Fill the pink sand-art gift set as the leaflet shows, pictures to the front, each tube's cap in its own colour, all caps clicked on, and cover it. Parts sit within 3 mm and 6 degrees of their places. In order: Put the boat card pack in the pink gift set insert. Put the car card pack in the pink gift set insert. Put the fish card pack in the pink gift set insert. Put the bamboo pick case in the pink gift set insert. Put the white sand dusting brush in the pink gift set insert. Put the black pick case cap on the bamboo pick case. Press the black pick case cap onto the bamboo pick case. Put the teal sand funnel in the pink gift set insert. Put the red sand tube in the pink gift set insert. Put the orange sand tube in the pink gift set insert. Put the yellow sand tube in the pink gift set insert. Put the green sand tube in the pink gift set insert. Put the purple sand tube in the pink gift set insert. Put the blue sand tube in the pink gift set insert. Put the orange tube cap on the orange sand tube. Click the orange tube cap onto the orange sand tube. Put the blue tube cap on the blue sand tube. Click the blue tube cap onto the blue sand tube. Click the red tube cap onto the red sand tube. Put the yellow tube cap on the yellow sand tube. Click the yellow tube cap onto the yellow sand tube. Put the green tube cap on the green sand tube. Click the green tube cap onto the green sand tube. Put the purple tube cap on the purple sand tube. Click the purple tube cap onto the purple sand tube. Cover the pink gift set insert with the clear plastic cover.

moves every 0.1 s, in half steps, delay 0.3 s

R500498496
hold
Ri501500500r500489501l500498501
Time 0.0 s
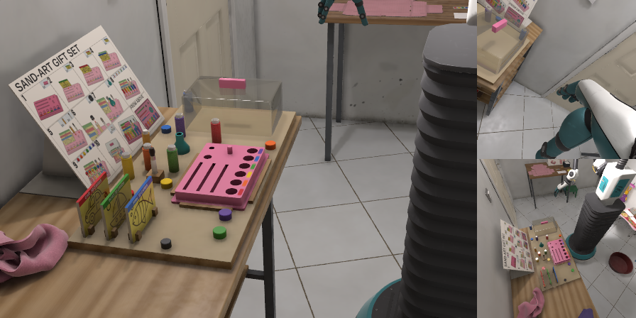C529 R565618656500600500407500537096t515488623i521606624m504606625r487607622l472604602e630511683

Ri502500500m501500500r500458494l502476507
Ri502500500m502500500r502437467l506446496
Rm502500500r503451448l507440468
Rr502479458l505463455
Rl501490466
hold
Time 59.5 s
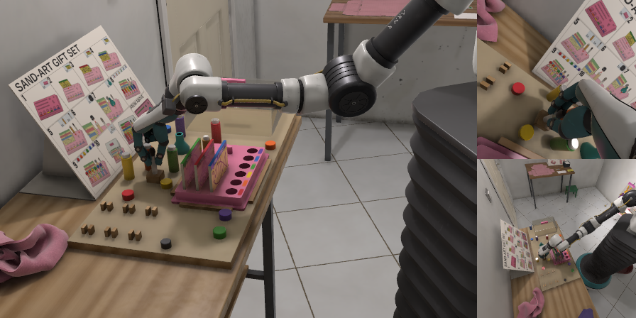C529 R444657543500600500404500527004t516538625i524557625m506556626r490540560l479540555e547614530

R502424498t500511497m500494497
R508404502500502502500r499501499l500501499
R530406517500510506500t500512496m499493497
R557432533500520512500r499501499
R583466550502530518500r500501499
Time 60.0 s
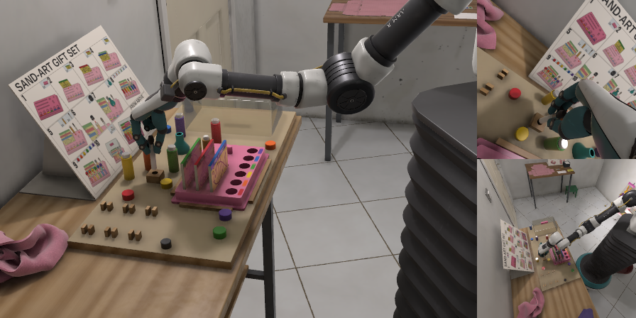C529 R444650543500600500404500527003t516538625i524557625m506556626r490541557l478541552e547614532

R599494558502534520500i499494498
R603518558501534522500
R599530554501532522500
R587542546502530520500
R573548540502526516500
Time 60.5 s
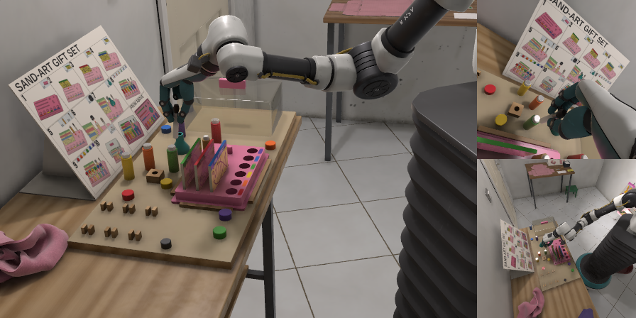C529 R458636553488599502411489545002t516539625i524557625m506555625r490543556l478542551e563614549

R545546525502518510500
R524540513
R508524502500504502500
hold
hold
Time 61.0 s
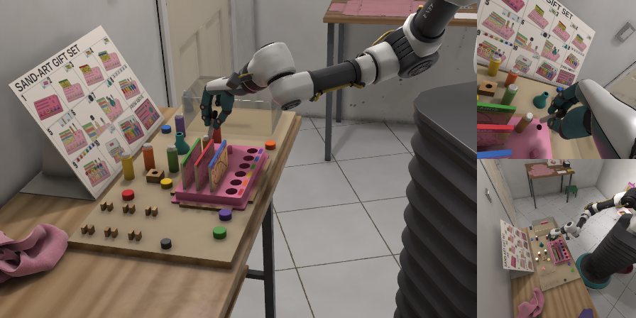C529 R477646564474596508427475563002t516539625i524557625m506555625r490543556l478542551e586610564

hold
hold
R498498498
R496498496
hold
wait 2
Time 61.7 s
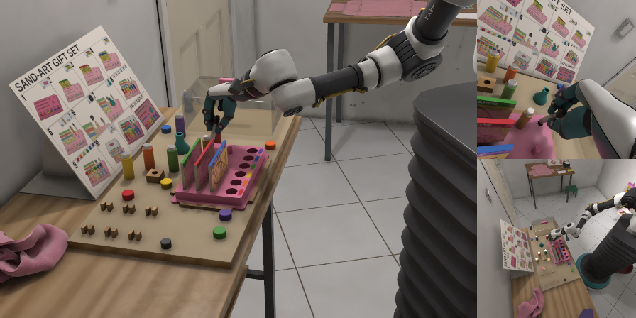C529 R478650565473596509428474565002t516539625i524557625m506555625r490543556l478542551e588611563

Rm500493496
R500498500500500498500
R500498500498498494500
R498498500498498494500
R498498500498500494500
R500502500498500496500
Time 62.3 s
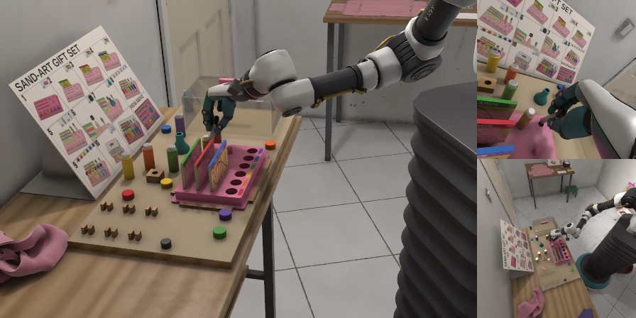C529 R478650565474596508428474565002t516539625i524557625m506554625r490543556l478542551e587611562

R500502498
R500502498
R502502498
hold
R504500496
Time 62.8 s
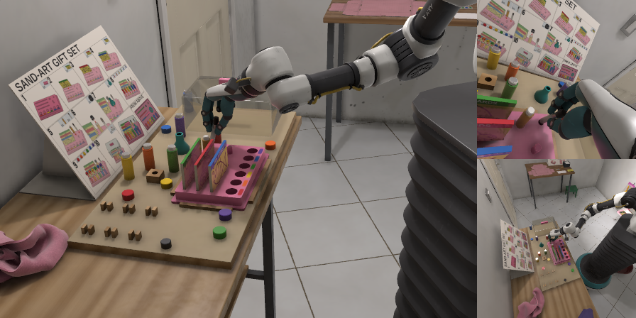C529 R478651565478597507426479564002t516539625i524557625m506554625r490543556l478542551e586610563

hold
R502500496500500498500
R496500500498500490500
R490500502496500482500
R484498502495500478500
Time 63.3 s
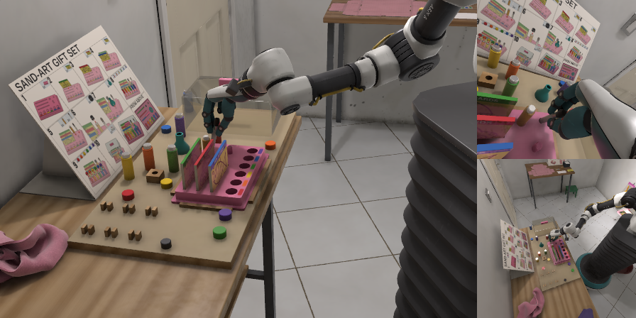C529 R478651565478597507426479564002t516539625i524557625m506554625r490543556l478542551e587611563

R484500502493500476500
R486502502493500478500
R488504502494500482500
R494506500498500488500
R498508498500500494500
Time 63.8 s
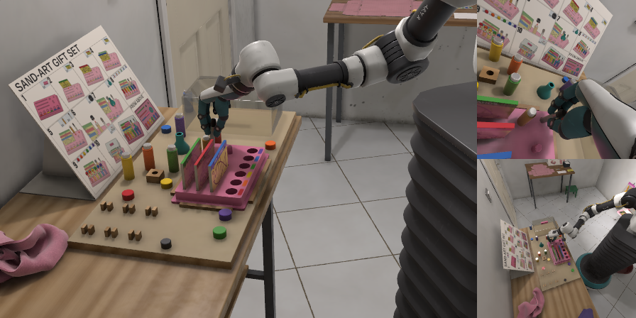C529 R477652566489599504424490565002t516539625i524557625m506554625r490543556l478542551e579611561

R500508498
R500508498
R500506498
R500504498
hold
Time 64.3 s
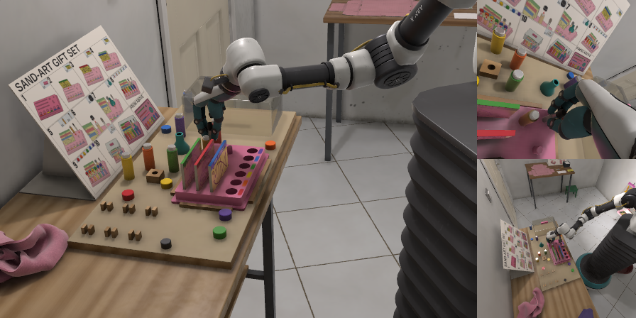C529 R475655566501600500424501565002t516539625i524557625m506554625r490543556l478542551e574613558

hold
Rt499506498i499497499m500497499
Rt500501500i500499500m500499500
Rt500498500i500502500m500502500
R502496498t500496500i500504500m500504500
R502480498t500491500i500509500m500510500r500499502l500499501
R500456498t500492499i500509500m500511500r500499504l501498503
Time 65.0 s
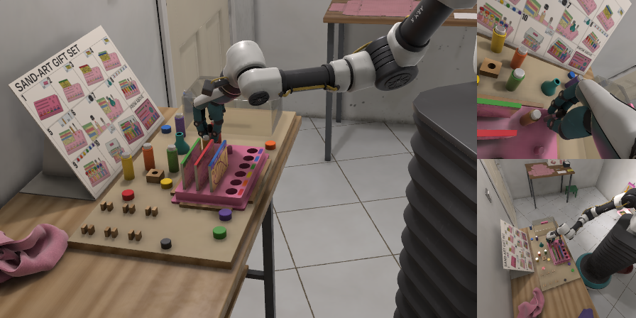C529 R475656566501600500424500565003t516538625i524557625m506554625r490543556l478542551e574613557

R500426498i500503500m500506500r500499503l501497504
R500404496r500499506l501499505
R496408482t499500500
R493426464500496498500t499495500i499505500m501505500r500499505l500500503
R484458430498486498500r500500502
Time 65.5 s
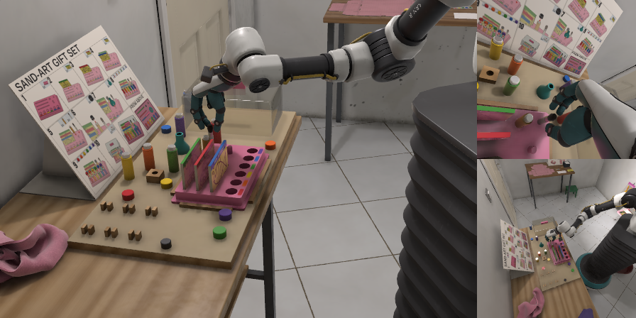C529 R475646566501600501424500565022t516528624i524566625m506565625r490541560l479539555e574610561

R476482401500476500500r500500502l500500502
R473502385500470500500i500501500
R473512381500468500500
R473520383500468500500
R475524383500468500500
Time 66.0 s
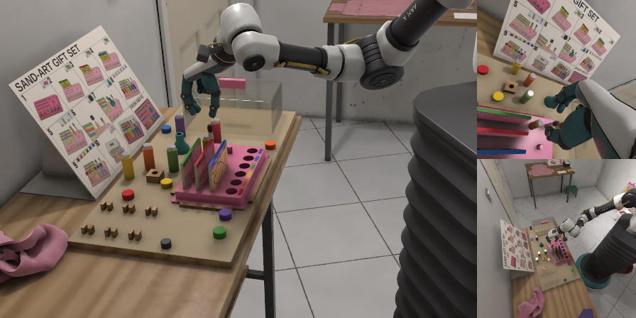C529 R471634551501600500417501556032t514524624i523570625m507570625r490540566l479539559e567612556

R475524385500468502500
R475526385500466502500
R475528389498468500500
R477530389498468500500
R477534387500468502500
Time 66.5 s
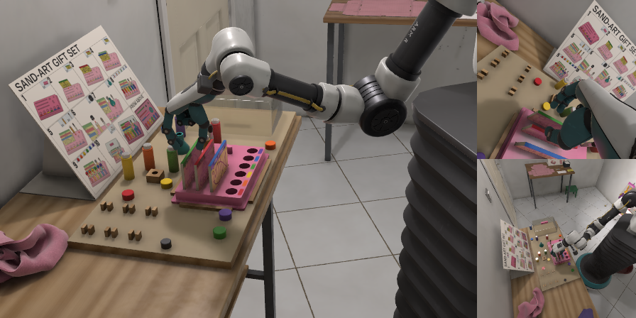C529 R464640523501600501405501531032t514523624i523570625m507570625r490540566l479539560e561623525

R477536387500468502500
R477536391500470502500
R478536399498474500500
R484532422498482500500
R489524448
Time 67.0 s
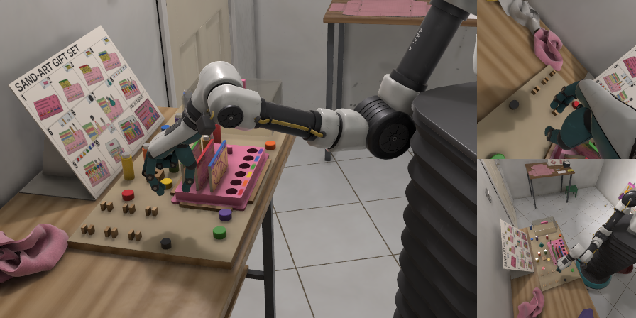C529 R458649495501600501400501504032t514523624i523570625m507570625r490540566l479539560e558624502

R497512474500498502500
R500502490
hold
hold
hold
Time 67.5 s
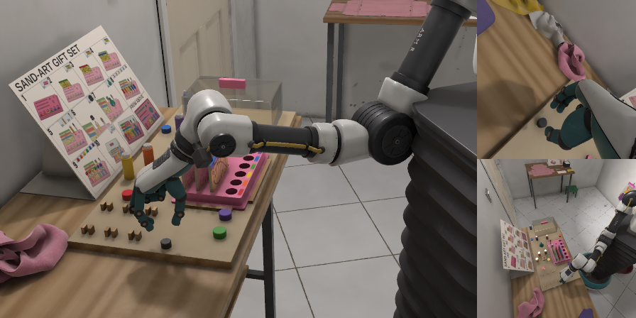C529 R454655481501600500400501493032t515523624i523570625m507570625r490540566l479539560e556621491

hold
R504496500
hold
hold
R504498498
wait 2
R502508500
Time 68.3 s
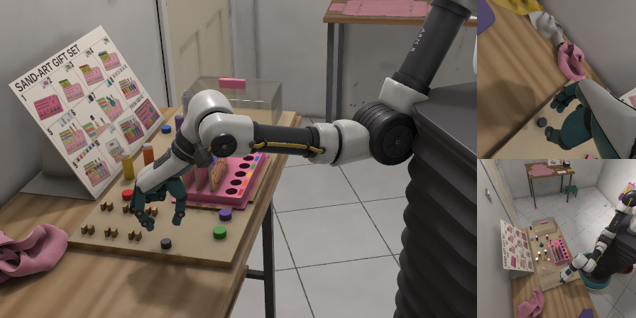C529 R455655481501600500400501493032t514523624i523570625m507570625r490540566l479539560e556621491

R502520500500498502500
R504536500
R502540498
R502540498t501504500i500498500m499498500r500500499l500500499
R502528500i500496500m500496500r500499500l500499500
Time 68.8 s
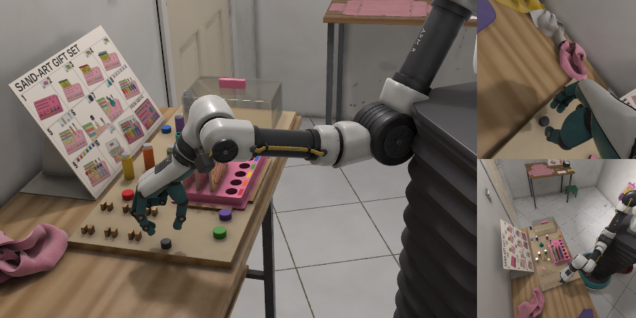C529 R455659481500600500400500492032t514523624i523570625m507570625r490540566l479539560e557622491

R502514500t500504500i500496500m500496500r500499500
Rt500503500i500496500m500496500r500500501
R502498498t500503500i500496500m500496500r500501500l501500500
Ri500496500m500496500
Rt500503500i500495500m500496500
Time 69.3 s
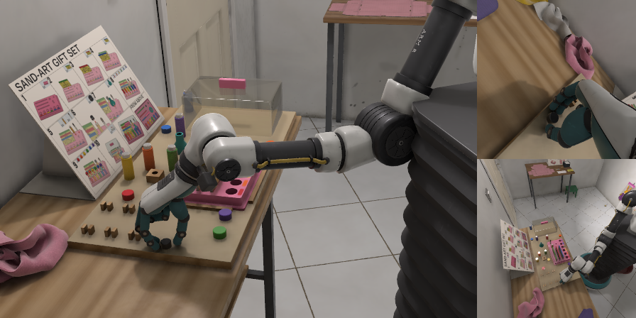C529 R455667481500600500400500492024t515528624i523566625m506566625r490540566l478539560e558622492

Ri500495500m500496500
Rt500503500i500495500m500496500
Rt500501500i500499500m500499500
Rt500507498i499498499m500498499r500500499l500501499
R502486500t501512497i499496498m500496498r500500497l500500497
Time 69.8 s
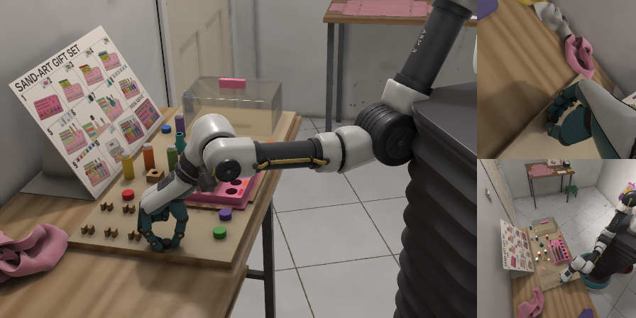C529 R455667481500600500400500492015t515530624i524560626m506561625r490540566l479539559e558622492

R504468504500502500500t501512496i499495498
R506444520500504500500t501512497i499493498m499494498r500500497l501500497
R513424544500506500500m499493497r500500497
R518418570500508500500r500500497l501501498
R524426589500510500500r500500497l500500498
R526438601500512500500
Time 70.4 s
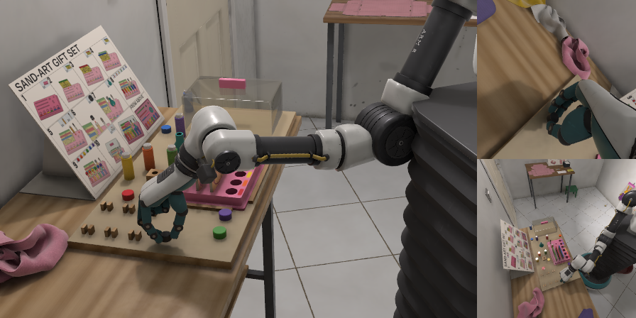C529 R455662482500600500400500494013t515532624i524560625m506560625r490540563l479539556e558622493

R528446607500512500500t501512496m500495498r500501497l500500498
R527454611500512500500
R529462611500510500500
R529470613500512500500m500494498r499501498l500501499
R529474615500512500500
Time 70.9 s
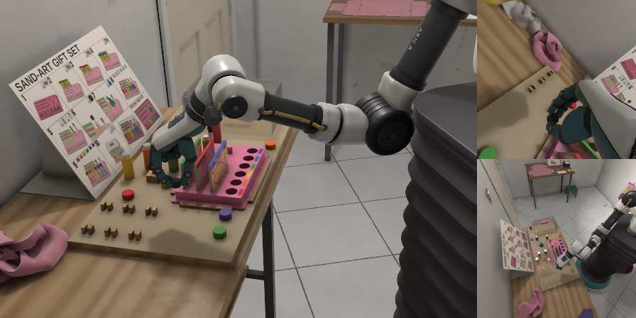C529 R460645504499600500400499502012t515532624i524559625m506560625r491540559l479539553e559625510

R529482615500512500500
R529488615502510500500r500502499l500501499
R527502609500510500500
R526514599500510500500
R520528574
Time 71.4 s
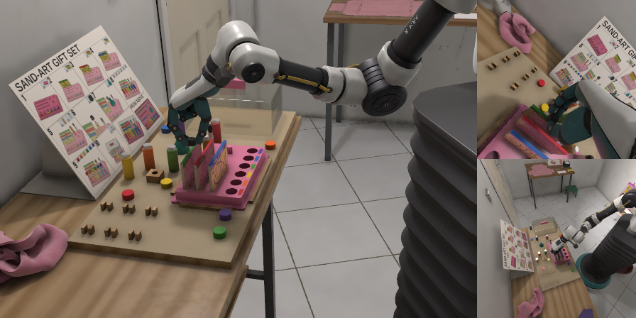C529 R467639533499600500401499512012t515532624i524559625m506560625r490542556l479541551e566618544

R511534542
R504530516500502500500
hold
R500502498
hold
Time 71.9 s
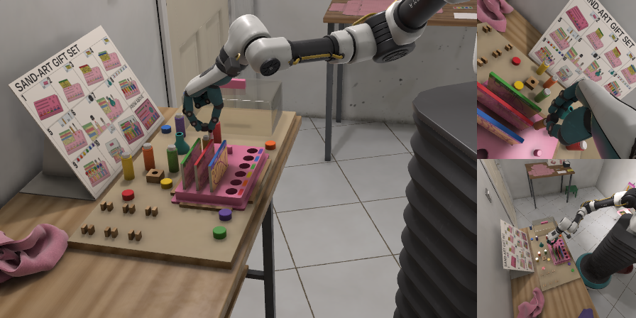C529 R472642554499600500402499518013t515532624i524559625m506560625r490543556l478541551e575602569

hold
R500506498502498500500
R500514496
R500516496
R502512498t500509498i499496499m500495498
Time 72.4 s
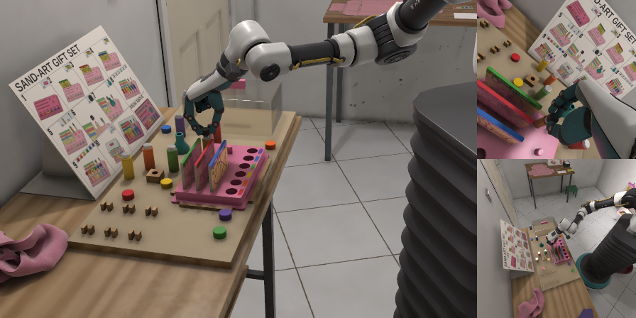C529 R472646555499600500402499519013t515532624i524559625m506560625r490543556l478541551e576603568

Rt500503499i500498499m500498499
Rt500499500i500501500m500501500
Rt500497500i500503500m500503500
R500498498t500496500i500504500m500504500
R502484496t500497500
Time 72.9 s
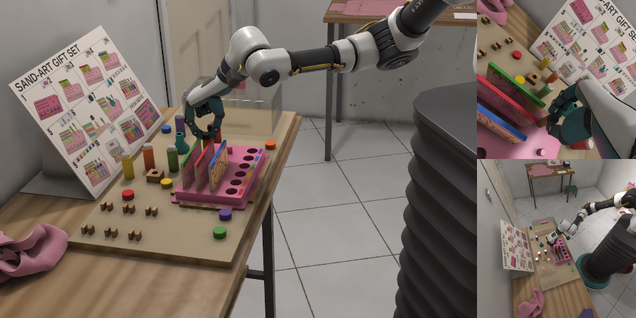C529 R472649555499600501402499518014t515531624i524559625m506560625r490543556l478541551e576606566

R502470496500500498500t500505500i500495500m500495500r500497510l501498509
R504472498t500505500i500495500m500495500
R502482498t500505500i500495500m500495500r500498508
R500494498t500504500i500494500m500495500l500500502
R500498498m500495500
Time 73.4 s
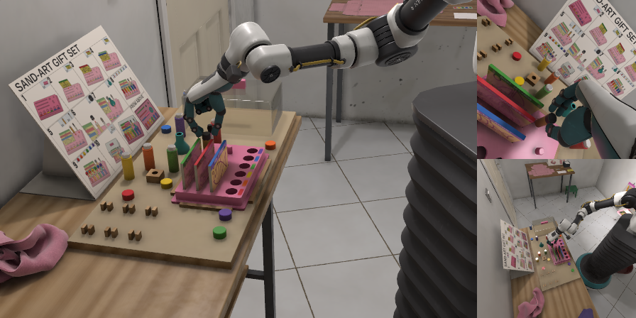C529 R473646555500600501402500518015t515530624i524560626m506561626r490541561l479540556e576604568

R500500498t500504501i500494500m500494500
R500502498t500504501m500495500
R500508498t500505500
R500514498t500507499
R502518498t500506498i499498499m500498499
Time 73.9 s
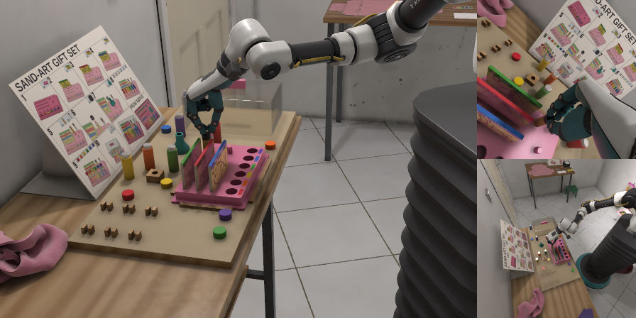C529 R473645555500600501402500518003t515535624i524553626m506554626r490540566l479539560e576603569

R504524498t501510496i499495498m500496498r500500498l500500498
Rt501514494i498492497m499494497r500500497l501500497
Rt501514495i498493498r500500498l501500498
R504514502t501509497i499498499m500500499
R504504502t500499499i500507501m501509501r500500502l500500502
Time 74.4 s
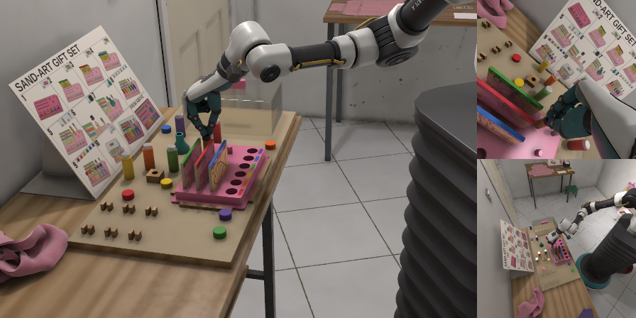C529 R472646555498600501402498518000t515539625i524550625m506549624r490540565l479539559e576604567

R504492500t500492500i500512500m501511501
R504484498t500491500i501514501m500512501r500500502
Ri501514500m500508501l500500501
Ri500507500
Ri500501499
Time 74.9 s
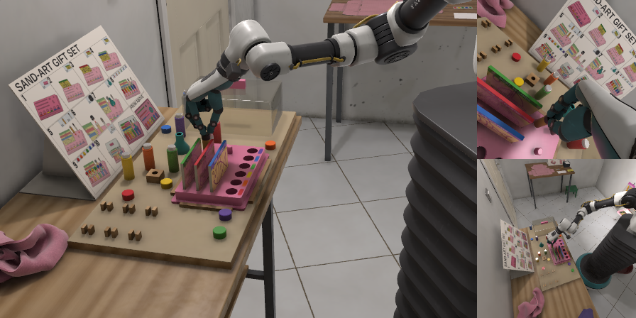C529 R473645555499600500402499518001t515538624i523552626m506555624r490540565l479539559e576603569

R500496498
Ri500499500
hold
hold
R498496498
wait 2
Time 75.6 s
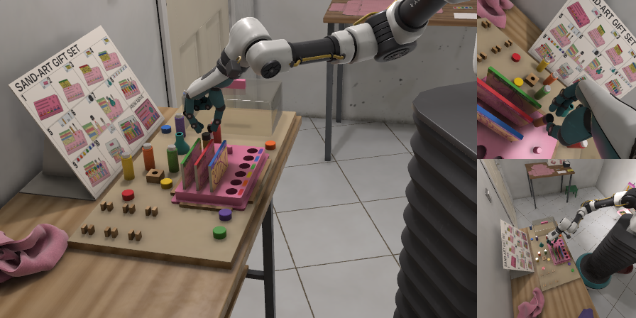C529 R473644555500600501402500518017t515531624i524563625m506563625r490540566l479539560e576602569

hold
R490490510t500499500i500501500m500501500
R477482523500502500500
R457480549500506500500
R442490569498510500500t500494500i500506500m500506500
